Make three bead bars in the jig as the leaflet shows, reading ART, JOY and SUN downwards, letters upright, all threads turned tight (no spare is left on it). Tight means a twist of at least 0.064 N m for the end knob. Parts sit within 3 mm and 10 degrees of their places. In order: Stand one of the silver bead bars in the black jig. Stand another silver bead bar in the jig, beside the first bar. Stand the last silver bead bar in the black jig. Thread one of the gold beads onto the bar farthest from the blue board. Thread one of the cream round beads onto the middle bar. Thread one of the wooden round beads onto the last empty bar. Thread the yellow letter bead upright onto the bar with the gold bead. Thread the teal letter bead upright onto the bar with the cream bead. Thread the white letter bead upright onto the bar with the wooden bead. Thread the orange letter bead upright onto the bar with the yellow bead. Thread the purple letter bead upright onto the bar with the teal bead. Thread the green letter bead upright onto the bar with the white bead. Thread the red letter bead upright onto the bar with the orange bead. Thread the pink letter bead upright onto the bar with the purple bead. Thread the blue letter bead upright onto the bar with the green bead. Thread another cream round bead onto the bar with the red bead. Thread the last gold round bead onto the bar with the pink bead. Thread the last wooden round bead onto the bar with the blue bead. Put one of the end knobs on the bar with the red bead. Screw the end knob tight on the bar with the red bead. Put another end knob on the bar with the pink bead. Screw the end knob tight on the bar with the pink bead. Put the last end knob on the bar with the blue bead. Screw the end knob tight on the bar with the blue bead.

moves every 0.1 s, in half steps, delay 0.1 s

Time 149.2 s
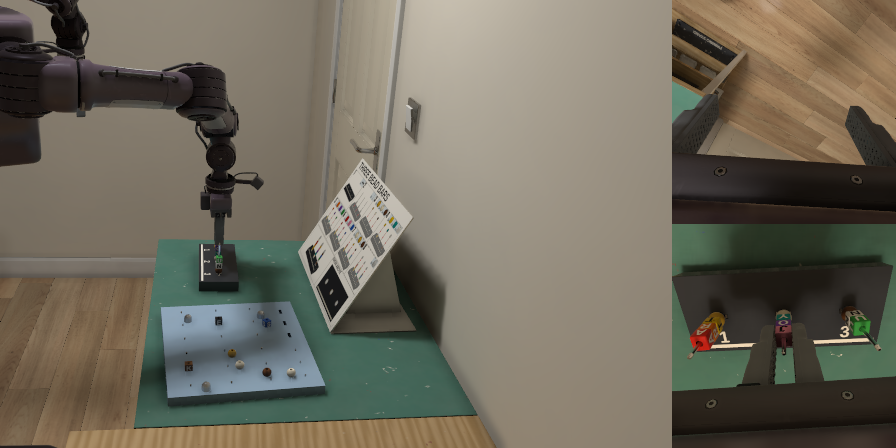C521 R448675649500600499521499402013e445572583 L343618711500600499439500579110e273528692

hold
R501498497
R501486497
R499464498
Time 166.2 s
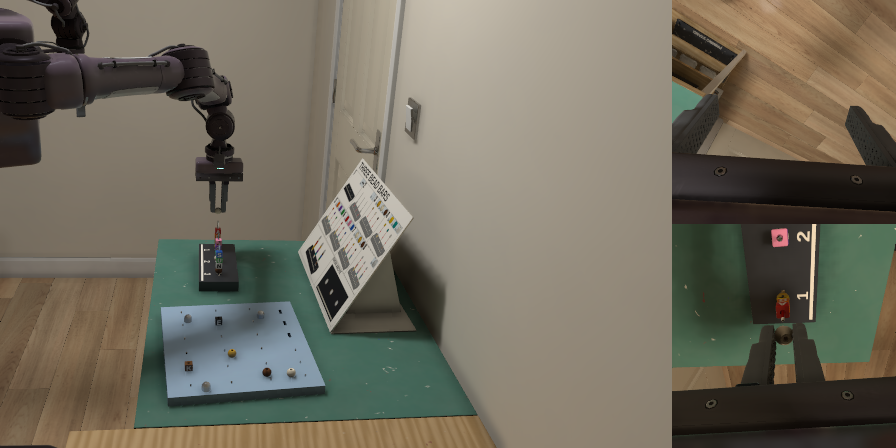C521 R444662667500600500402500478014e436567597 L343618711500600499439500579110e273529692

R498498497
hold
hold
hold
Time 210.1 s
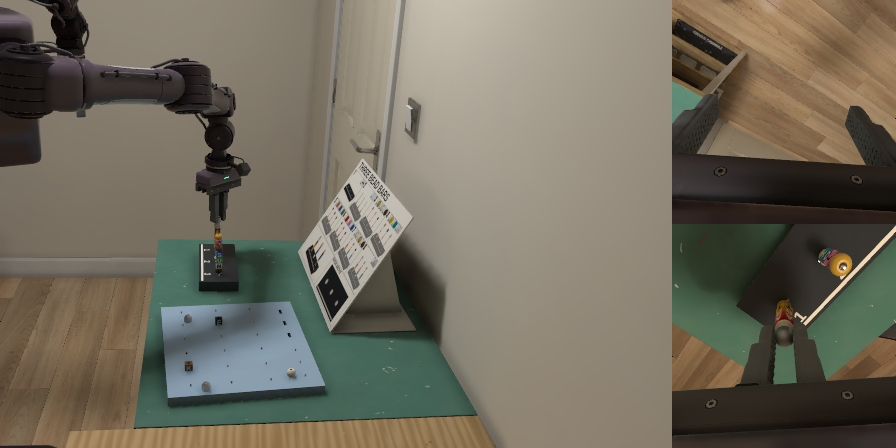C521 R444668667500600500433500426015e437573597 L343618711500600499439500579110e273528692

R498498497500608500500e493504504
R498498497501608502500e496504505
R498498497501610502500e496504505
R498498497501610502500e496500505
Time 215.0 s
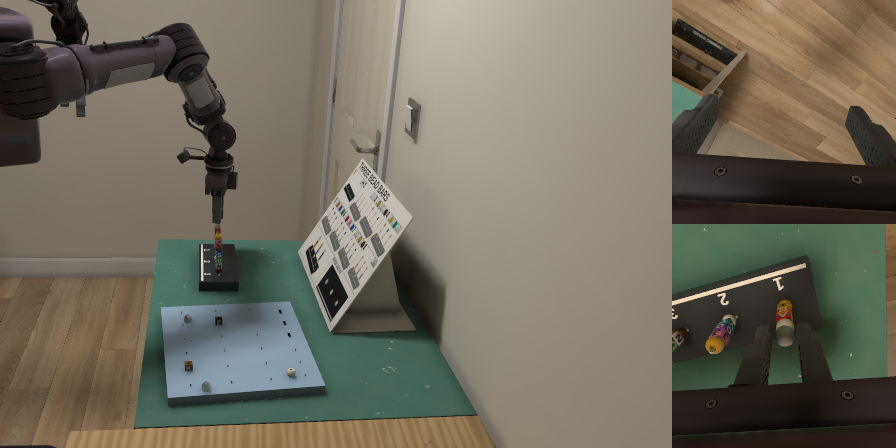C521 R444668666501600500501500600022e432558602 L343618711500600499439500579110e273528692

hold
R498500497500500500488
hold
hold
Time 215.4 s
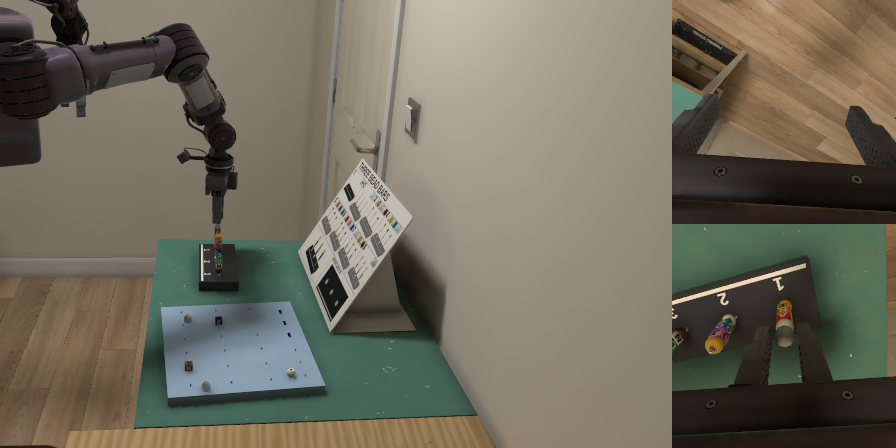C521 R444668666500600500501500600022e432558602 L343618711500600499439500579110e273528692

hold
hold
hold
R501498497501506502494
R501498497501532502500
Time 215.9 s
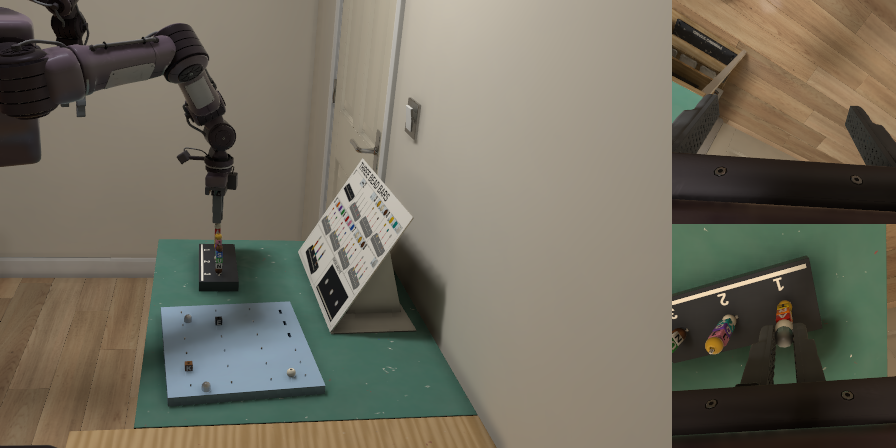C521 R444668666500600500501500600014e432558602 L343618711500600499439500579110e273528692

R500498496500560500504
R498498497500584500500
R498498497502602499500
R500498496500608500500
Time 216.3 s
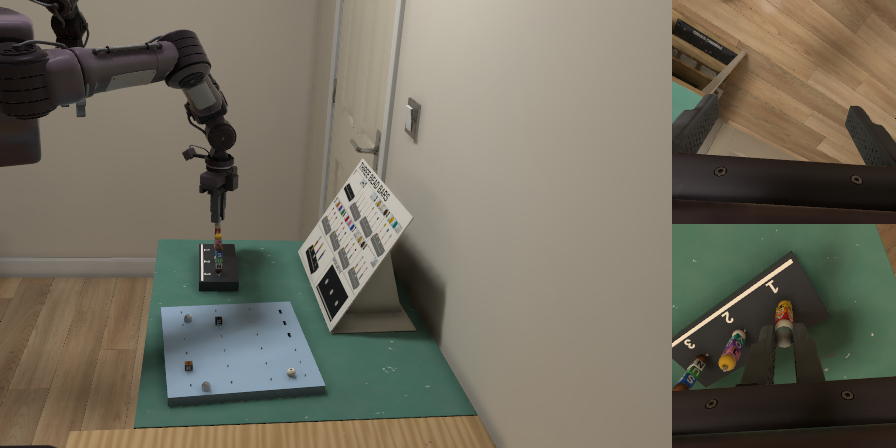C521 R444668666500600500542500591014e433561601 L343618711500600499439500579110e273528692

R501498497500608500500
R500498496500608500500
R498500497500608500500
R498500497500608500500
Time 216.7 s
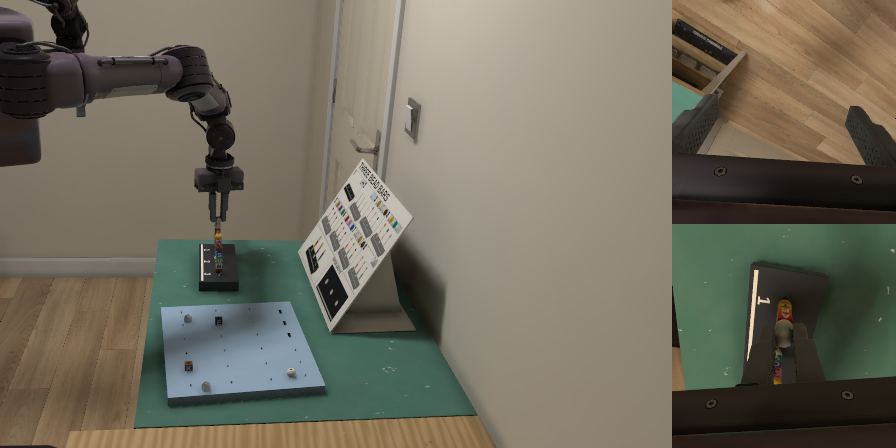C521 R444668666500600500595500531014e436568598 L343618711500600499439500579110e273528692

R500498496500608500500
R500498496500610500500
R498500497500610500500e494506506
R498500497499608498500
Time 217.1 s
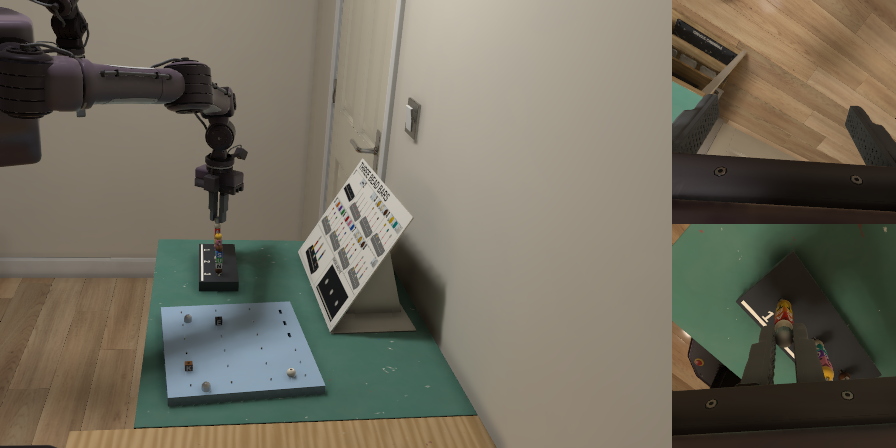C521 R444668667500600500586501450014e437574597 L343618711500600499439500579110e273528692

R498498497499608498500e492500510
R500498496500610500500e494494506
R500498496500608500500
R500498496500608500500e494506506
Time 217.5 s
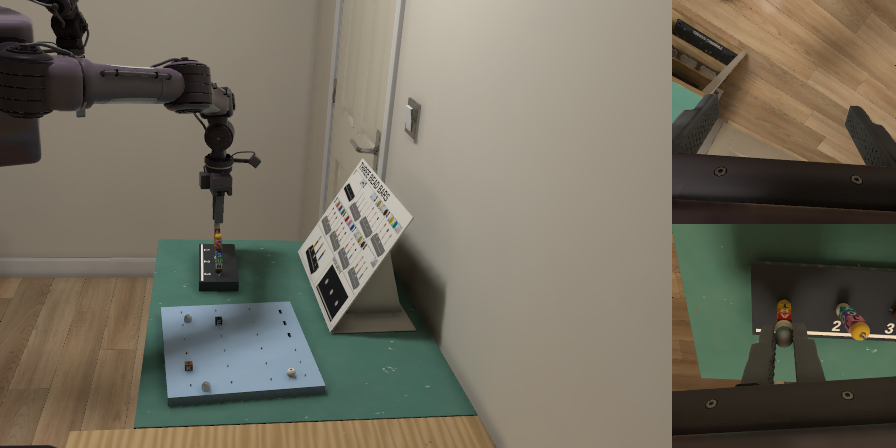C521 R444668667500600500520500402014e437573597 L343618711500600499439501579110e273528692

R500498496500610500500e494498509
R498498497500610500500e493496507
R498498497500608500500
R498498497500608500500e493504504
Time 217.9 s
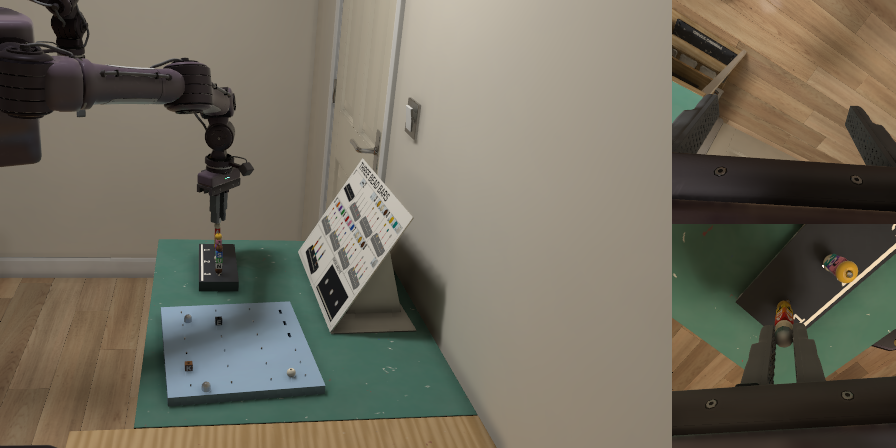C521 R444668667500600500441500420014e436573597 L343618711500600499439500579110e273528692

R498498497501610502500e495498508
R498498497501608502500e496502505
R498498497500608500500e493502504
R498498497500610500500e494502509
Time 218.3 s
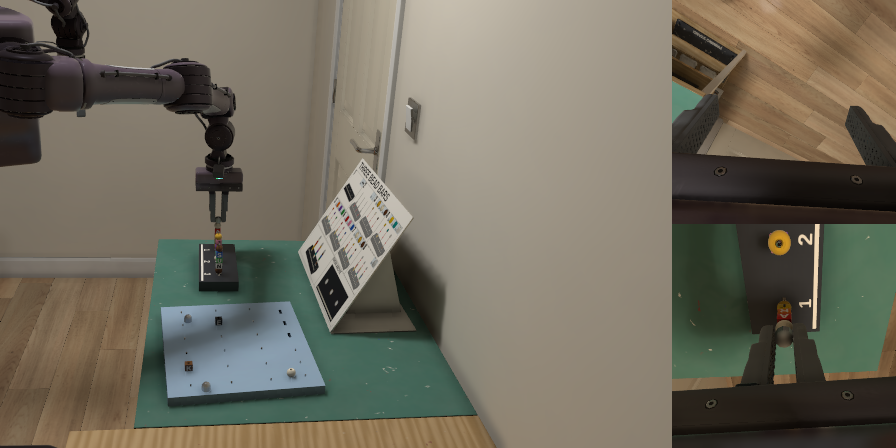C521 R444668667500600500401500490014e436573597 L343618711500600499439500579110e273528692

R498498497501608502500e496502505
R500498496501602502500e497502502
R500498496500590500500
R498498497500554500500
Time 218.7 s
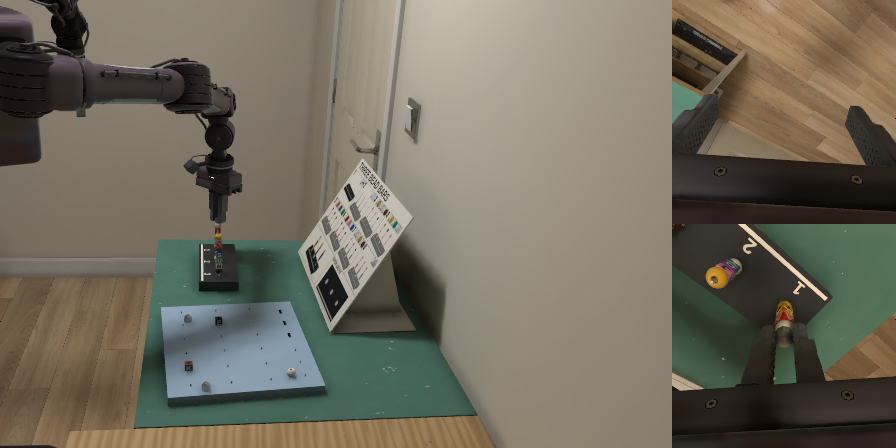C521 R444668667500600500424500565014e436573597 L343618711500600499439500579110e273528692

R498498497500518500500
hold
hold
R500498496502500499510
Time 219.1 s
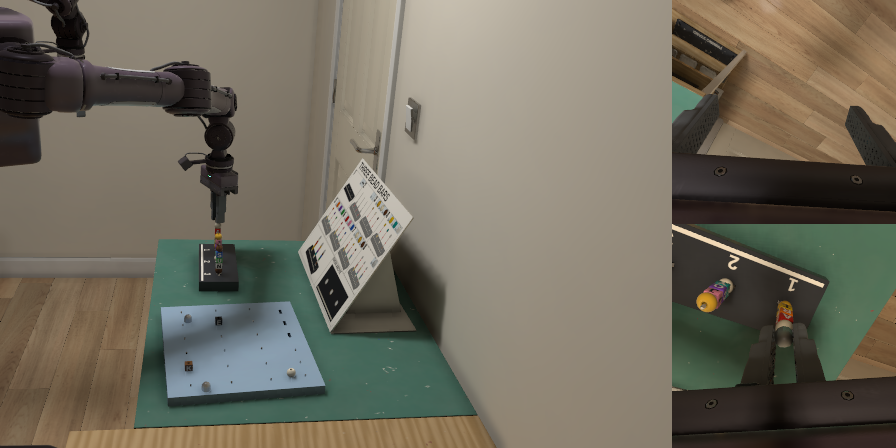C521 R444668667500600499442501582014e436575597 L343618711500600499439500579110e273528692

R500498496502500499507
R500498496501500502500
hold
hold
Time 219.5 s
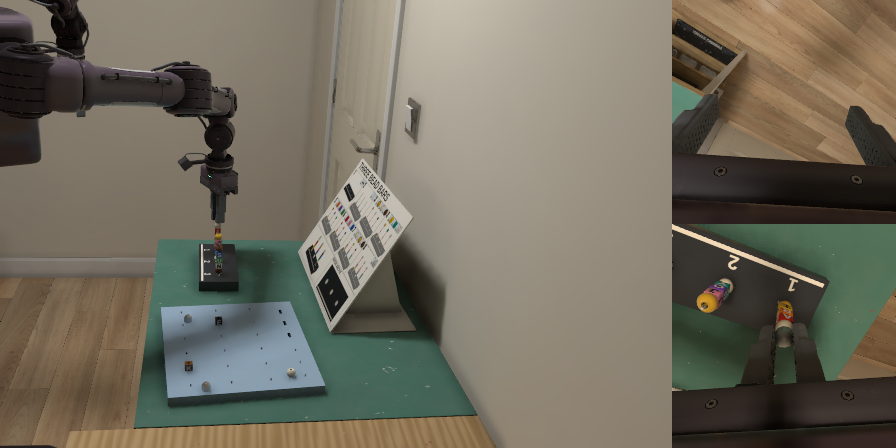C521 R444668666500600500442500582020e437575597 L343618711500600499439500579110e273528692

hold
R499498498500484500500
R501498497500454500500
R500498496500426500500e493480511
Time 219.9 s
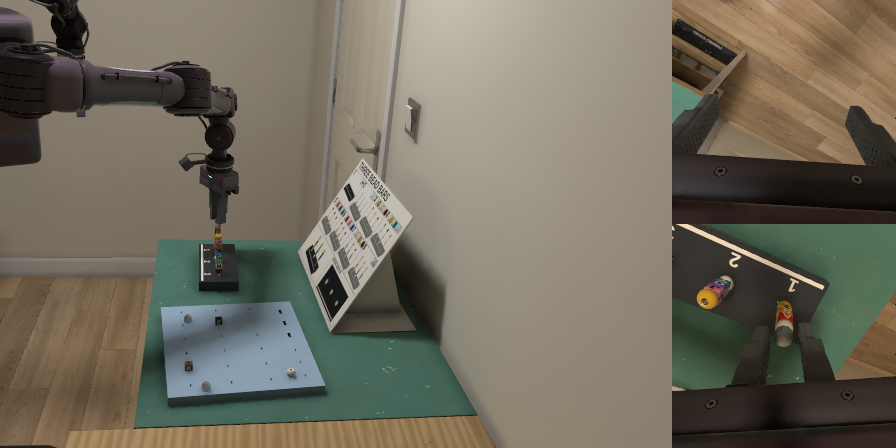C521 R444668667500600500434500576023e436574597 L343618711500600499439500579110e273528692

R498498497500406500500
R498498497502394499500
R498500497500392500500
R500498496500392500500e487474513
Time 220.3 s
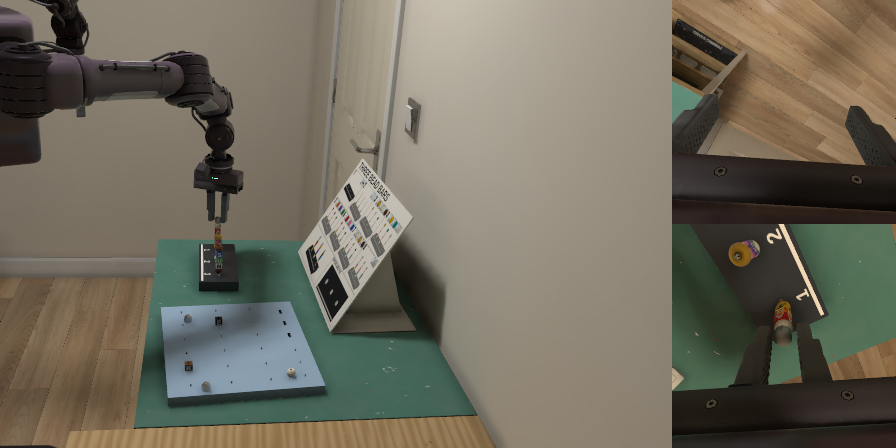C521 R444668667500600500401500512021e436570598 L343618711500600499439500579110e273528692

R498498497500390500500
R501498497500390500500
R500498496500392500500
R500498496502392499500e495498503
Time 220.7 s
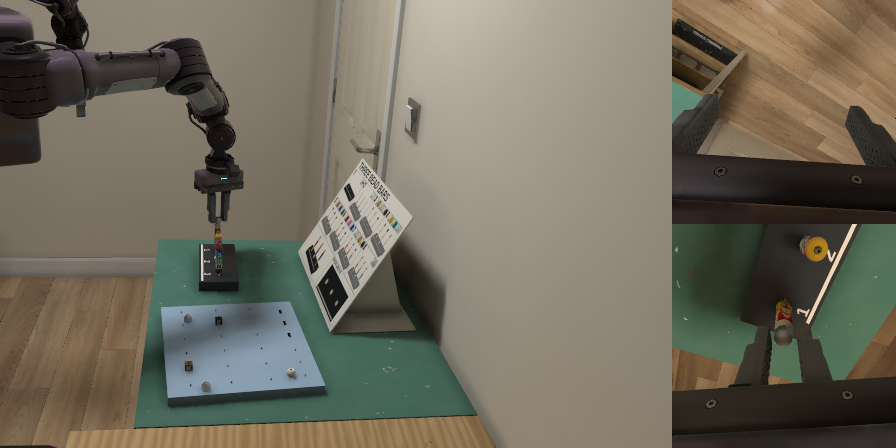C521 R444668666500600499425500434021e434564600 L343618711500600499439500579110e273528692

R498498497500392500500e498508504
R500498496500392500500e499508503
R501498497500392500500
R498500497500392500500e494506506
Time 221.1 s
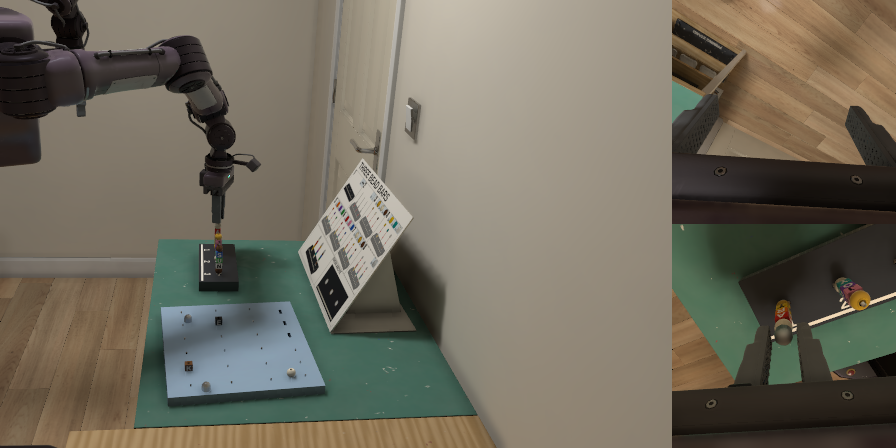C521 R444668666500600500498500400021e434563600 L343618711500600499439500579110e273528692

R497496499500390500500e502506503
R500500496500390500500e498504504
R500500496500390500500e498506504
R500498496500392500500e499504503
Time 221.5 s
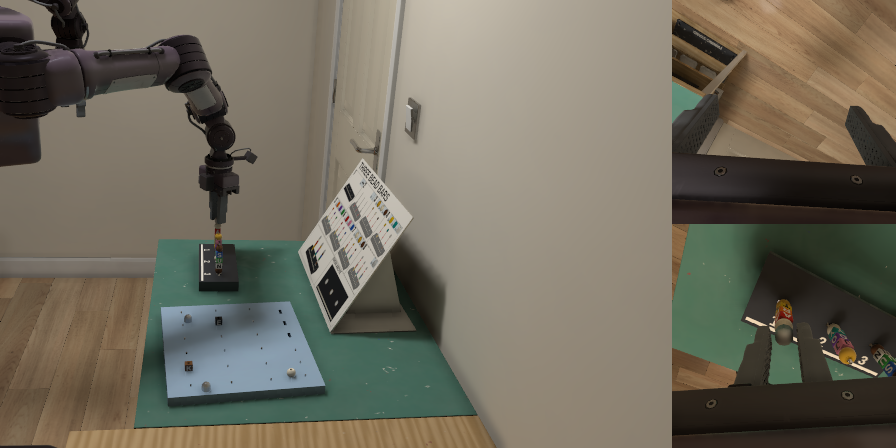C521 R444668666500600500573500432021e434563600 L343618711500600499439501579110e273528692

R501498497500392500500e494504506
R498498497500390500500e498504504
R498498497501390502500e499500503
R500498496500392500500e498500504
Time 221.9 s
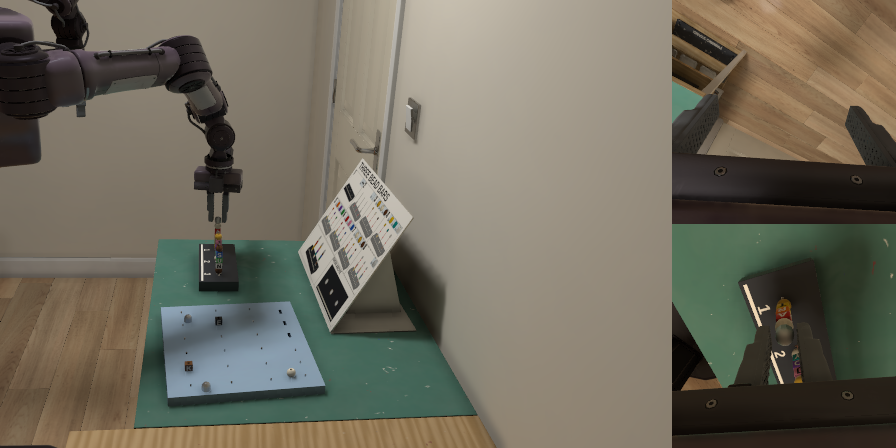C521 R444668667500600500600500509021e434563600 L343618711500600499439500579110e273528692

R501498497500392500500e494506506
R499498498500390500500e494506506
R501498497500390500500e499502506
R500498496500396500500
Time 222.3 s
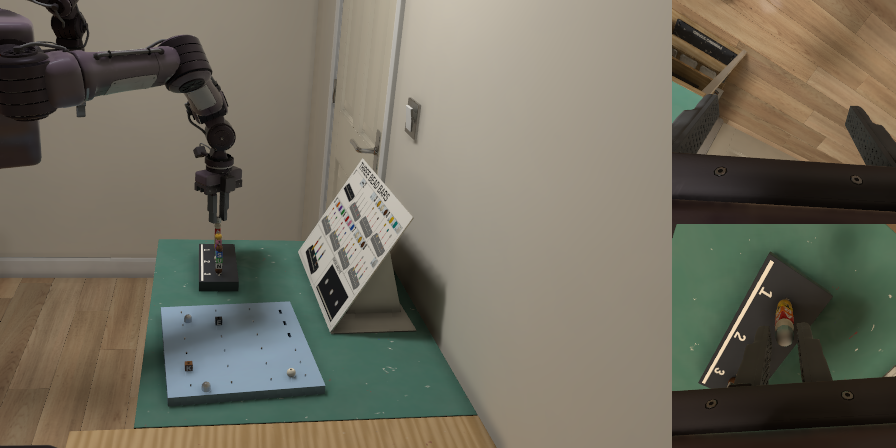C521 R444668667500600500560500580021e434563600 L343618711500600499439500579110e273529691

R500500496500402500500
R498498497500426500500
R498498497500466500500
hold
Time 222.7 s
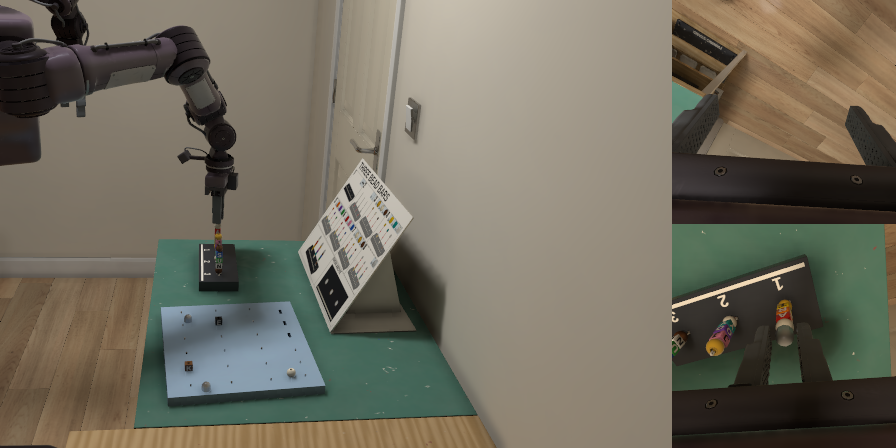C521 R444668666500600500502500600021e432559601 L343618711500600499439501579110e273528692

hold
hold
R501498497500502500488
hold
hold
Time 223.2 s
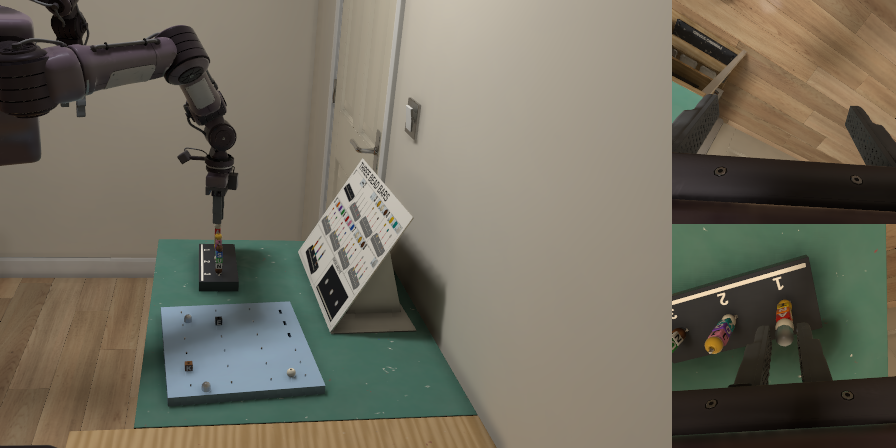C521 R444668667500600500501500600021e432559602 L343618711500600499439500579110e273528692

hold
hold
hold
R498498497500516500500
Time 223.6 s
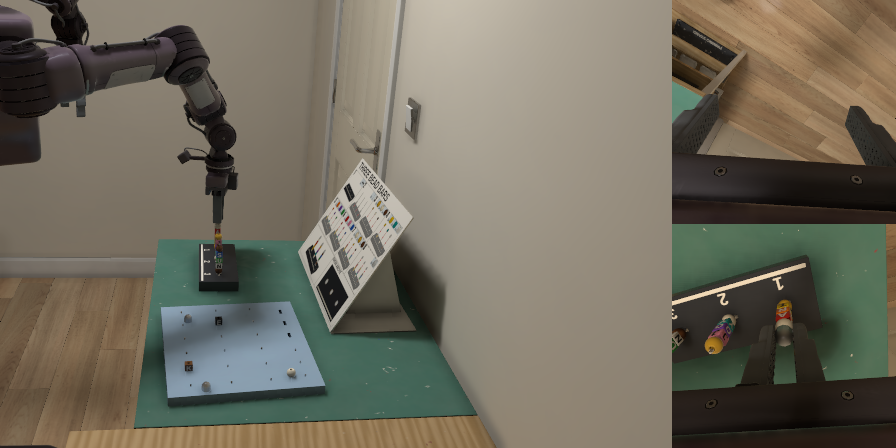C521 R444668666500600500501500600014e432559602 L343618711500600499439500579110e273528692

R498498497500544500494
R500498496500572500504
R500498496503594501500
R500498496502606499500
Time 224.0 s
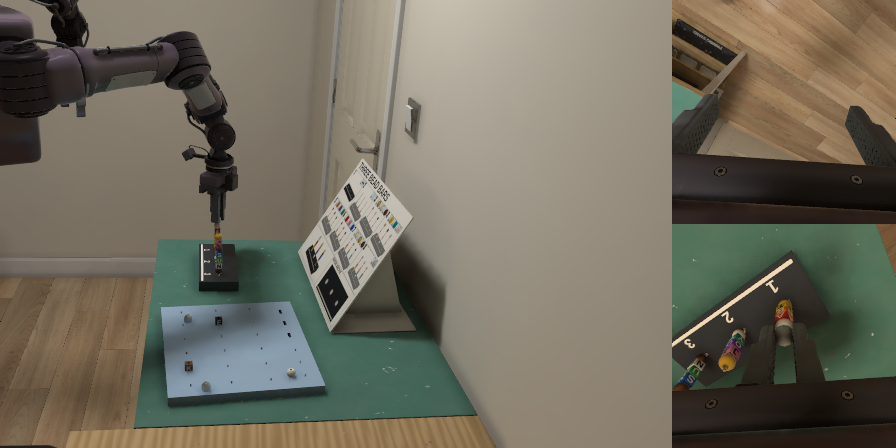C521 R444668667500600500541500591014e433561601 L343618711500600499439501579110e273528692

R501498497500608500500
R501498497500608500500
R498500497500608500500
R498500497500610500500
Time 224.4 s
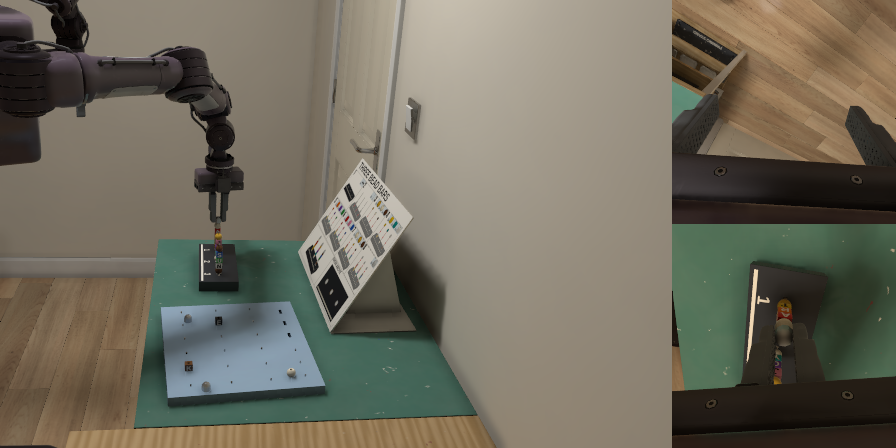C521 R444668667500600500595500531014e435567599 L343618711500600499439500579110e273528692

R500498496500610500500
R500498496500608500500e498520501
R500498496502608499500
R498498497502608499500e499506506
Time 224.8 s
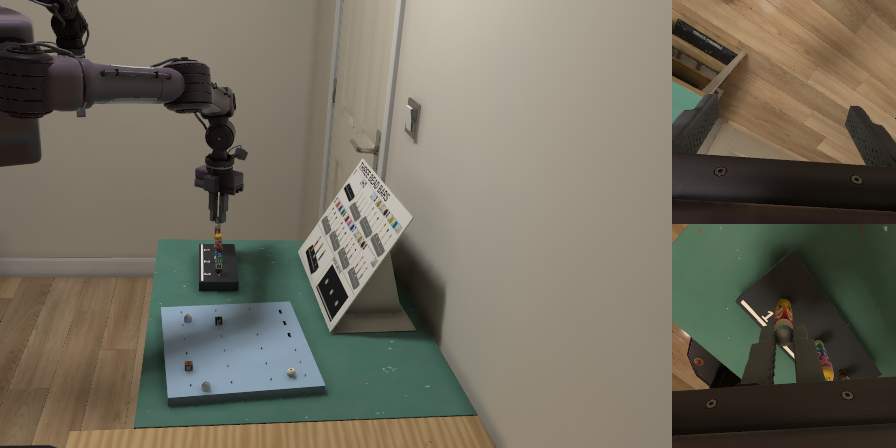C521 R444668666500600500587500450014e436573597 L343618711500600499439500579110e273528692

R500498496500610500500e494494509
R498498497500610500500e494496509
R498500497500608500500e495502510
R500500496500608500500e495502510
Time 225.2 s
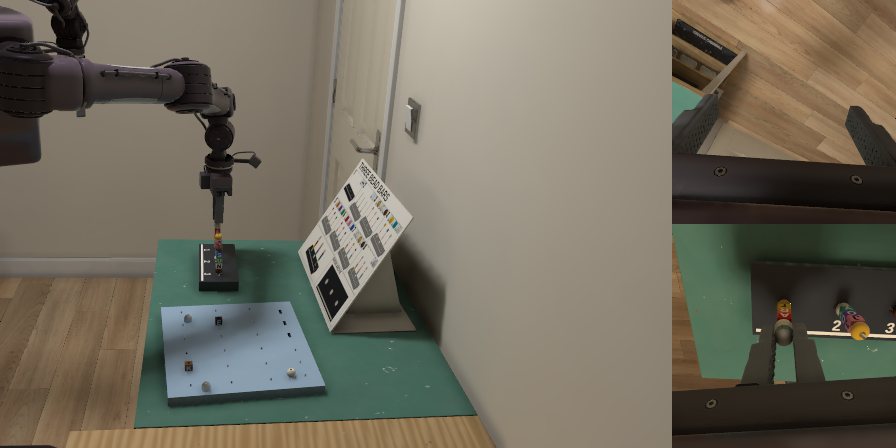C521 R444668666500600500520500402014e437573597 L343618711500600499439500579110e273528692

R500498496500608500500e495508508
R500498496500610500500e495508508
R500498496500610500500e495504510
R498498497500608500500e493496507
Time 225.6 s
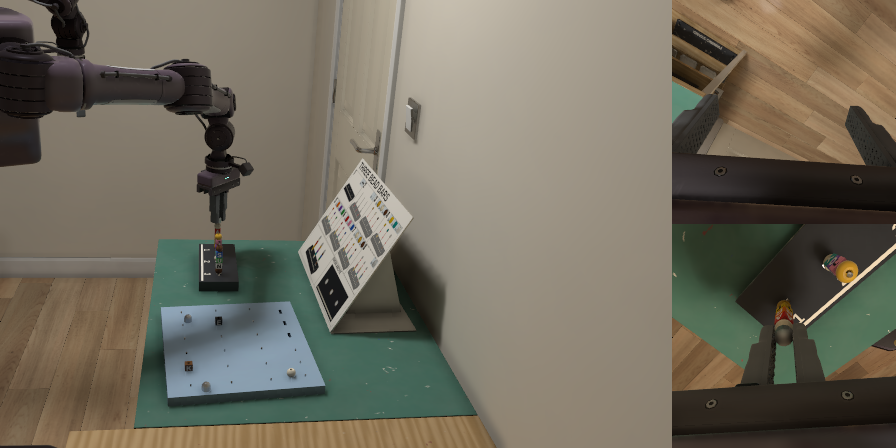C521 R444668667500600500441500419014e437574597 L343618711500600499439500579110e273528692

R498498497500610500500
R498498497500610500500e493506504
R500500496501608502500e495496508
R500498496501608502500e496496509
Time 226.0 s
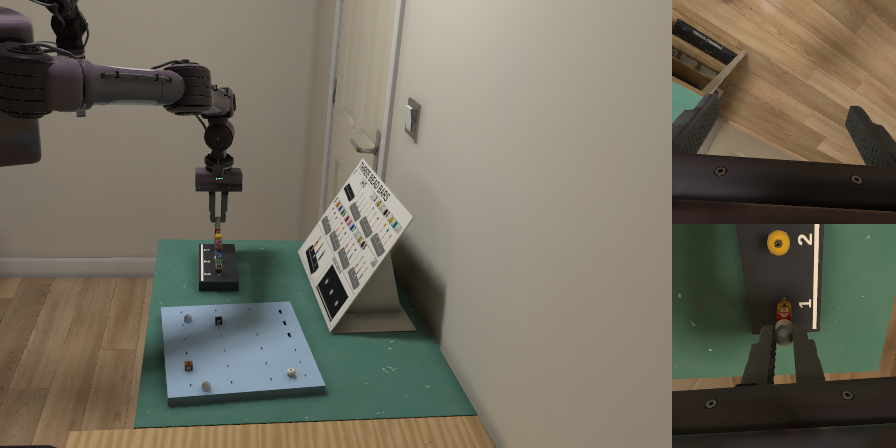C521 R444668667501600500401501490014e436574597 L343618711500600499439500579110e273528692

R498498497500610500500e494506506
R498498497500606500500e494504506
R498498497500598500500
R498498497500572500500
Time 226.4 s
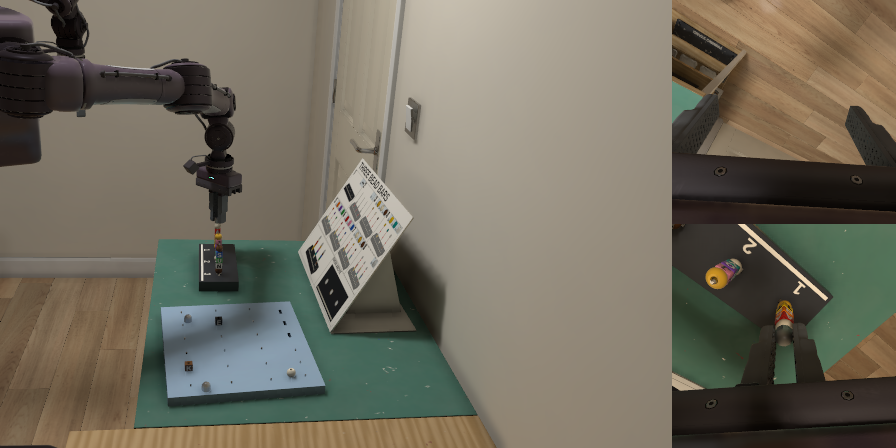C521 R444668667500600500424500565014e436573597 L343618711500600499439500579110e273528692

R500500496501534502500
R500498496
hold
hold
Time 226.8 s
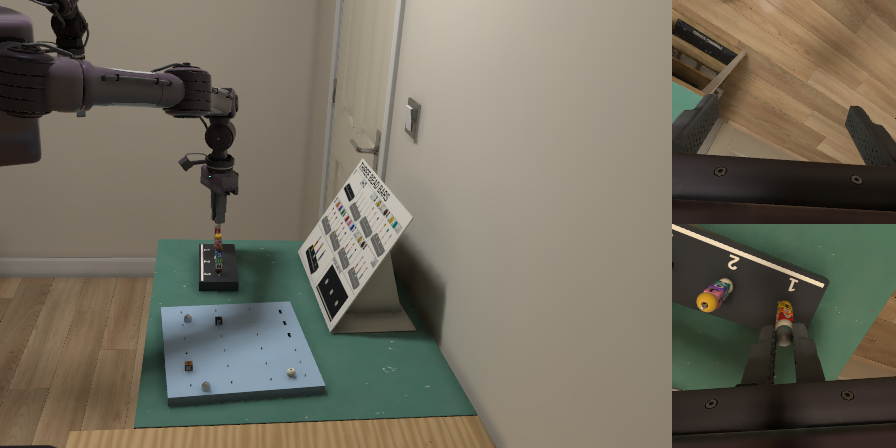C521 R444668666500600500442500582014e437575597 L343618711500600499439500579110e273528692

R498498497500500500510
R498498497500500500508
hold
hold
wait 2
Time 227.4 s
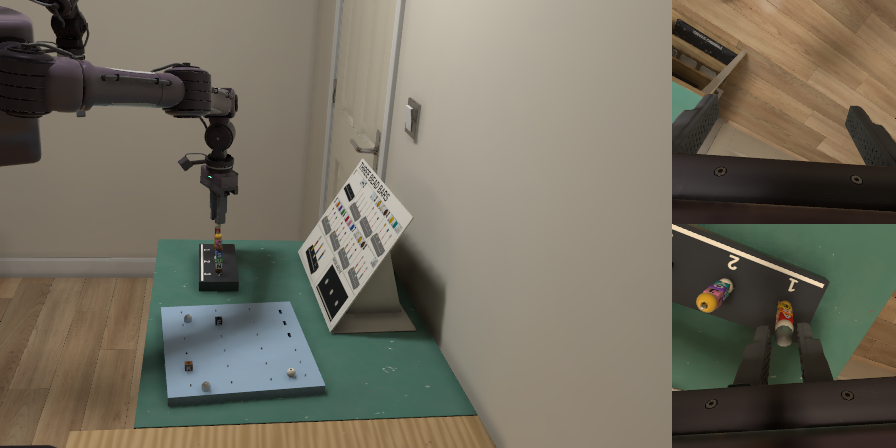C521 R444668666500600500442500581022e436575597 L343618711500600499439500579110e273528692

R500498496500484500500e495492508
R500498496500456500500
R499498498502426499500
R499498498500406500500
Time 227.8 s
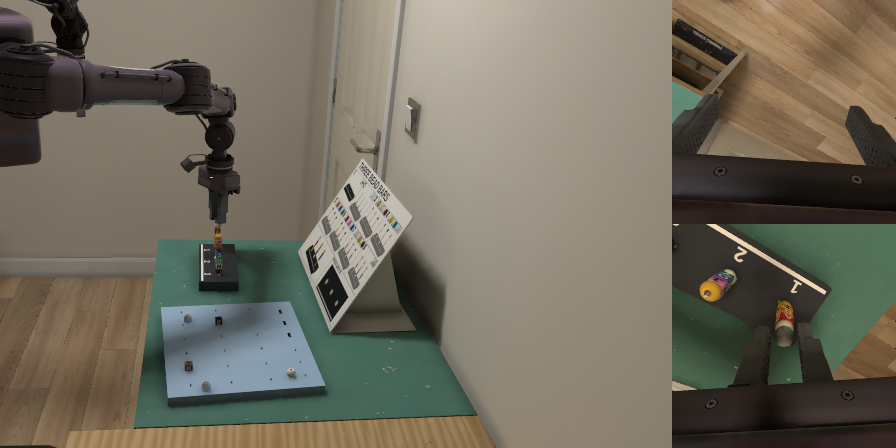C521 R444668666500600500425500566022e436574597 L343618711500600499439500579110e273528692

R500498496500396500500e491474512
R500498496500392500500
R500498496500390500500
R499498498500390500500
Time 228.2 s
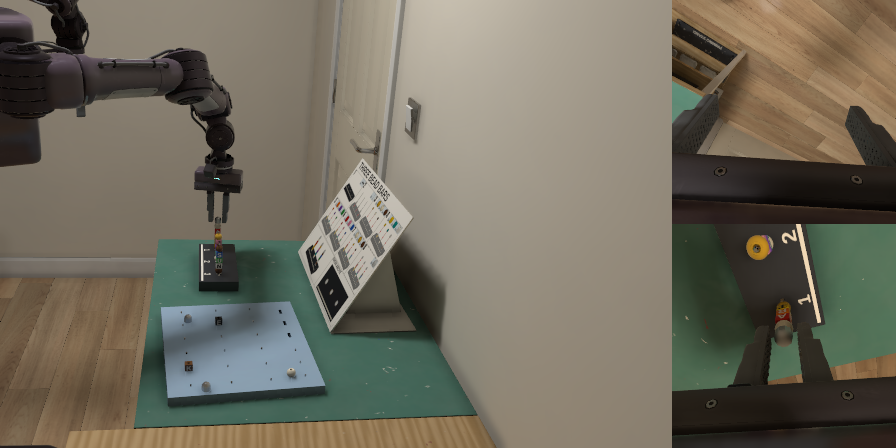C521 R444668666500600500400500492022e436568598 L343618711500600499439500579110e273528692

R501498497502392499500
R500498496502392499500
R500498496500390500500e494490509
R498498497500390500500e493502507
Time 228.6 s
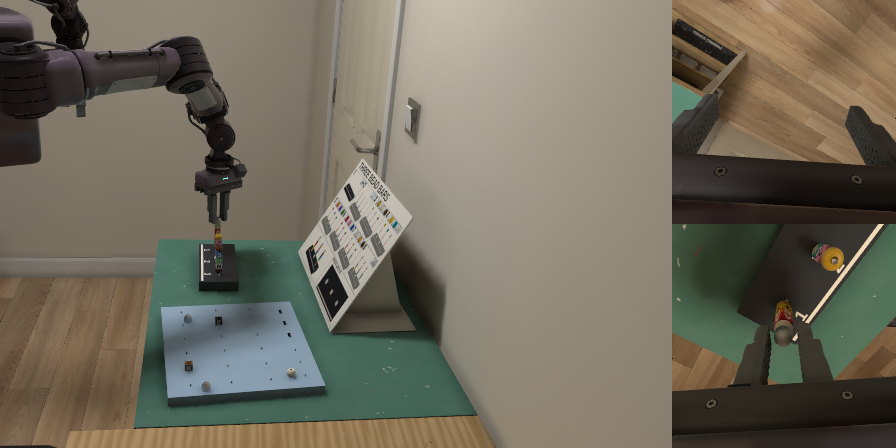C521 R444668666500600500440500420022e434563600 L343618711500600499439500579110e273528692

R498500497500392500500e494504506
R498500497500392500500e498508504
R501496497500392500500e498508504
R500498496500392500500e496504505
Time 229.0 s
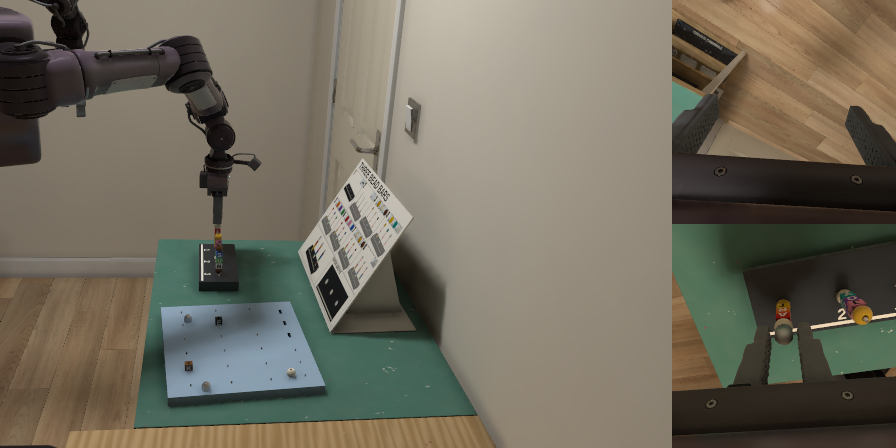C521 R444668666500600500519500402022e434563600 L343618711500600499439500579110e273528692

R498498497500390500500e494504506
R499498498500390500500e499504506
R501500497500392500500e499502506
R500500496500390500500e498506504
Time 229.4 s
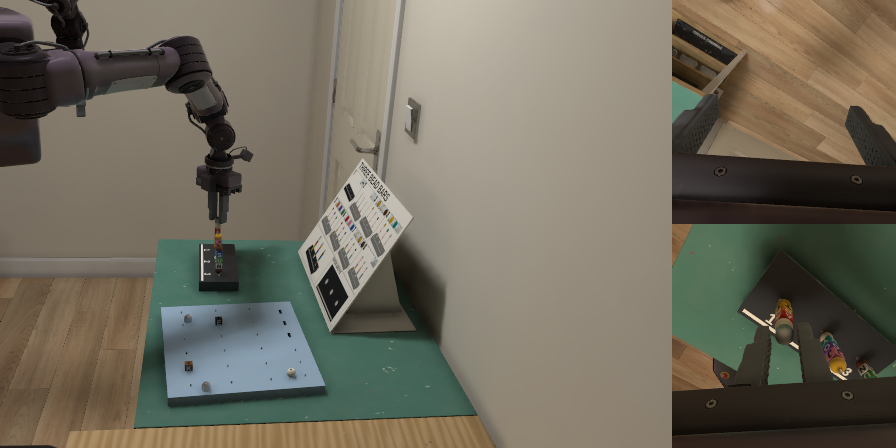C521 R444668667500600500586500448022e434563600 L343618711500600499439500579110e273528692

R498498497500390500500
R500498496500392500500e496502505
R501498497500392500500e496508505
R500500496501392502500e499502503
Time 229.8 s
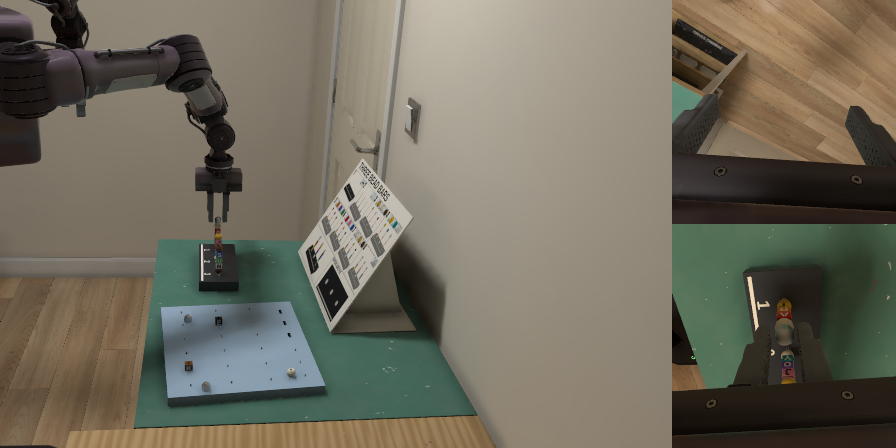C521 R444668666500600500596500529022e434562600 L343618711500600499439500579110e273528692

R498498497500390500500e496502505
R501498497500390500500
R499498498500394500500
R499496498500402500500
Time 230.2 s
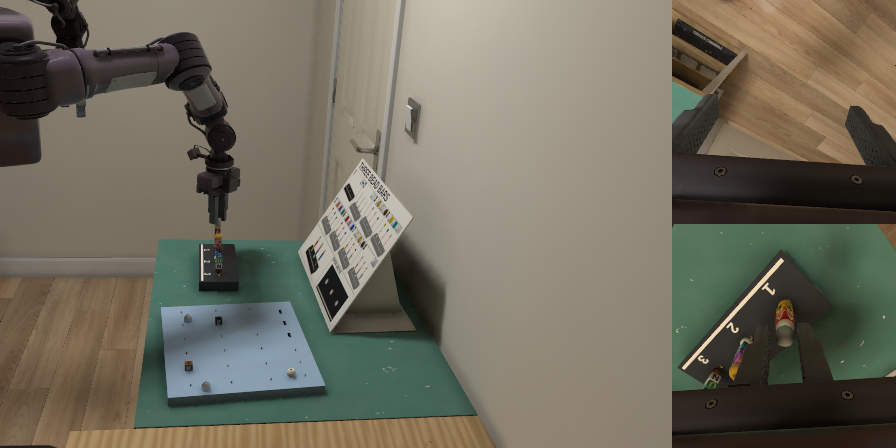C521 R444668666500600500543500591022e433561601 L343618711500600499439500579110e273528692

R500498496500428500500
R500498496500466500500
hold
hold
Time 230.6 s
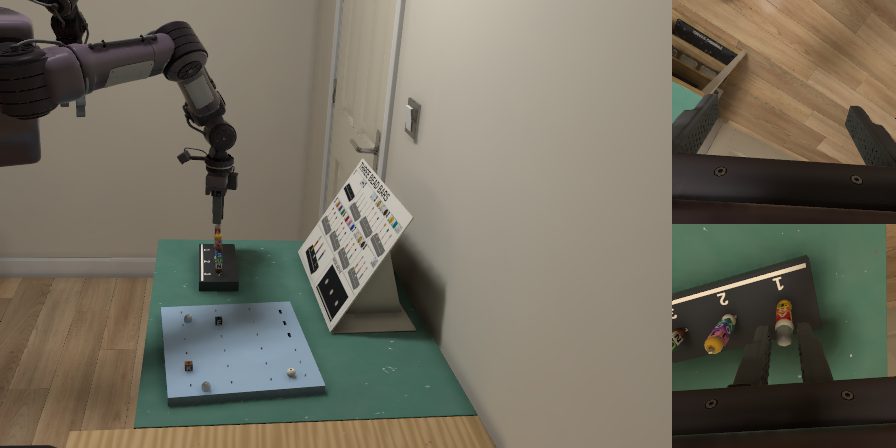C521 R444668667500600500500500600022e431557602 L343618711500600499439500579110e273528692

hold
hold
R498498497500502500487
hold
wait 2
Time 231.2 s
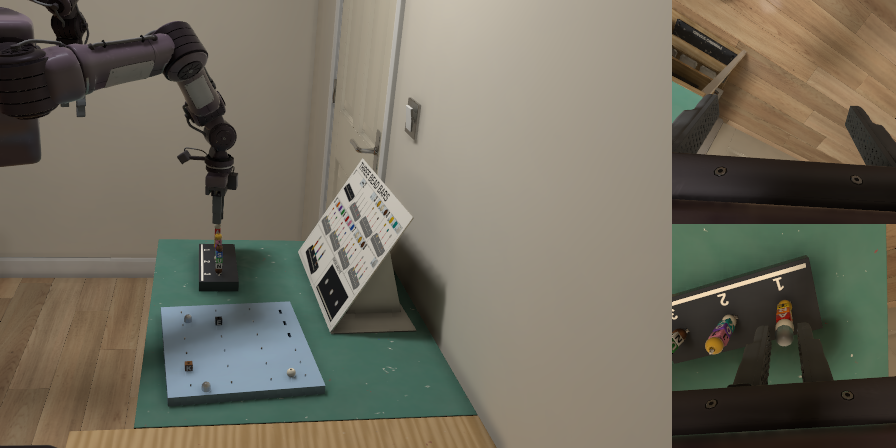C521 R444668666500600500501500600022e431557602 L343618711500600499439500579110e273528692

hold
hold
R500500496500516500494
R500500496500544500500
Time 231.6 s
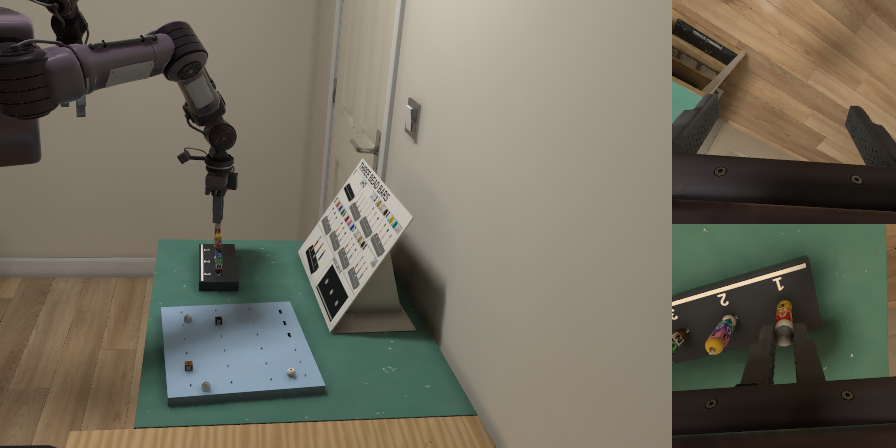C521 R444668666500600500503500600014e431557602 L343618711500600499439500579110e273528692

R500500496500572500500
R501500497502594499500
R500500496502606499500
R500500496500608500500
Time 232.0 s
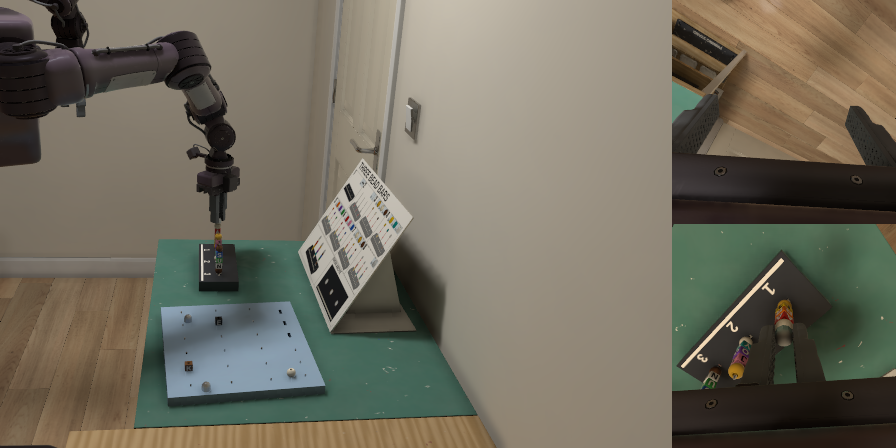C521 R444668666500600500559500581014e433561601 L343618711500600499439501579110e273528692

R499500498500608500500
R498500497500610500500
R500500496502608499500
R500500496502608499500
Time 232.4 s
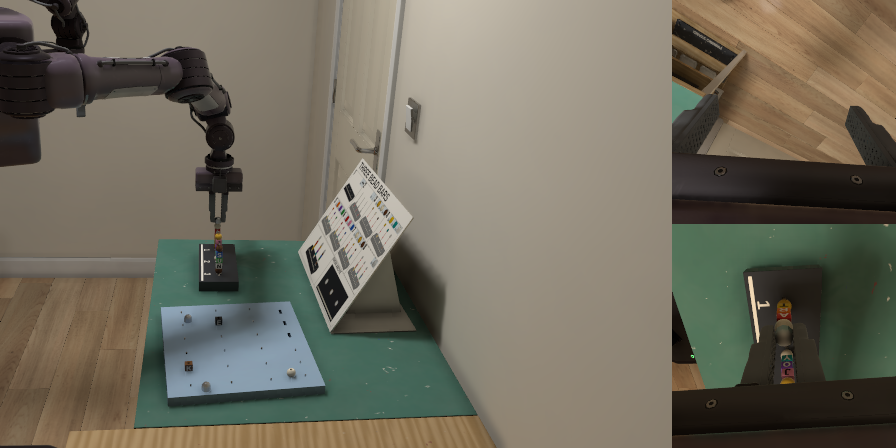C521 R444668666500600500599500510014e435568599 L343618711500600499439500579110e273528692

R500500496500608500500
R500500496500608500500
R501500497500610500500e494512506
R499500498500608500500e493502507
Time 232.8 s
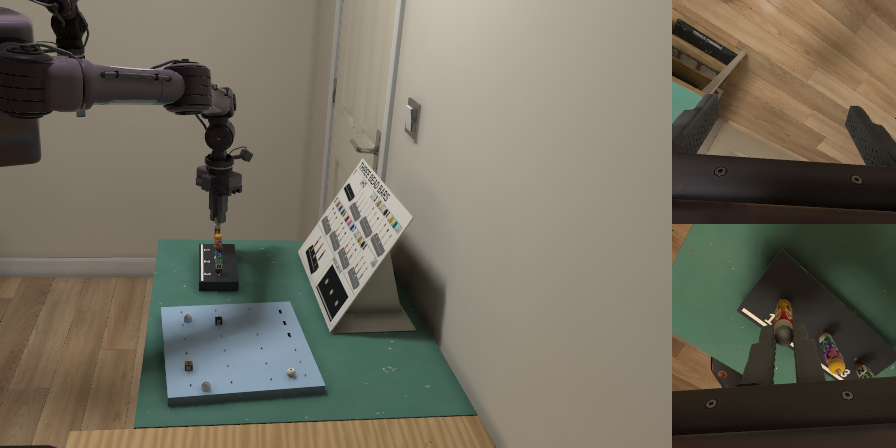C521 R444668666500600500574500433014e437574597 L343618711500600499439500579110e273528692

R498500497500608500500e494496506
R498500497500608500500e494496506
R500500496500610500500
R500500496500610500500e496504505
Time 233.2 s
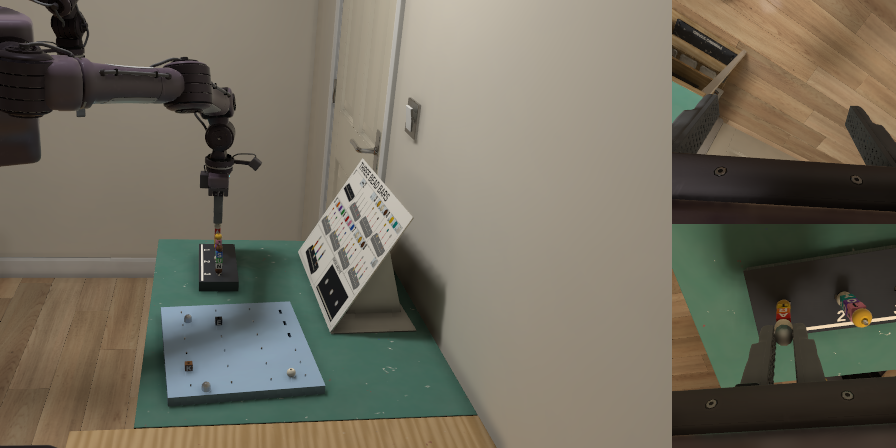C521 R444668666500600500501500400015e436573597 L343618711500600499439500579110e273528692

R500500496500606500500e495498508
R498498497500600500500e495502508
R498498497500574500500
R500498496500534500500
